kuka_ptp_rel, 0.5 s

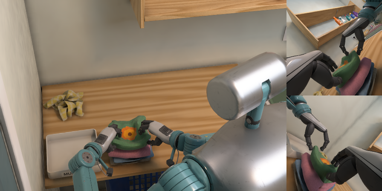R joints 39 10 -75 116 -35 -82 66, 455 57 120, 62 13 -78, 76 16 63, 31, tips 15 24 124, 21 70 125, 4 70 125. L joints 22 40 -17 103 99 -47 -55, 502 160 122, 32 -54 -78, -38 67 -63, 30, tips 15 -24 124, 21 -70 125, 4 -69 125. Torso joints 329. Base. Camera -421 715 1234, 62 -45 -64, -59 -81 1

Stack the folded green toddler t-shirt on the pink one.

R: PTP_REL {A1 -0.52, A2 -0.06, A3 -0.66, A4 0.36, A5 -1.46, A6 -0.24, A7 0.23}
R: GRIP(32.8)
R: SET_thumb({thumb_x 0.2, thumb_y 1.9, thumb_z 0.3})
L: PTP_REL {A1 -1.62, A2 0.00, A3 1.18, A4 0.54, A5 1.19, A6 0.40, A7 -1.38}
L: GRIP(33.2)
L: SET_thumb({thumb_x 0.1, thumb_y -2.0, thumb_z 0.3})
L: SET_index({index_x -0.2, index_y 2.1, index_z 0.2})
L: SET_middle({middle_x 0.4, middle_y 0.9, middle_z 0.2})
